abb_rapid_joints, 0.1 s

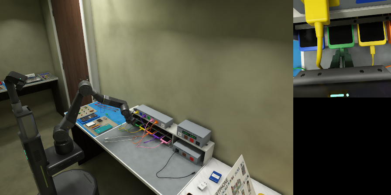R joints 24 40 76 17 40 -35, 622 -272 47, 45 0 -89, 1 -100 0, 11. Torso joints 324. Base. Camera -313 -1365 1013, 64 64 -43, 71 -71 1
MoveAbsJ [23.9,39.9,76.1,16.7,40.4,-34.9], vmax, fine, tool0;
g_MoveTo 11.1;
Set_torso [324.2];
Set_base [0.0,0.0,0.0];

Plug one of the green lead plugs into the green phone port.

MoveAbsJ [23.9,40.0,76.1,16.7,40.3,-34.8], vmax, fine, tool0;
g_MoveTo 21.3;
Set_base [0.2,-0.1,0.0];
